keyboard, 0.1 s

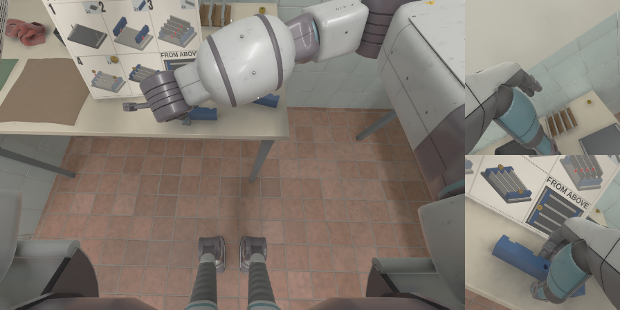R -148 526 359, 0 100 0, 4 0 100, 49, tips 22 23 153, 30 92 154, 6 93 154. L -1 -32 683, 0 100 0, 0 0 -100, 119, tips 22 14 152, 30 -130 154, 6 -130 154. Base. Head 0 69. Camera 555, 0 93 36, 100 0 0

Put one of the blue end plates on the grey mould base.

R> x6 thumb 0 3 0 middle 0 -3 0
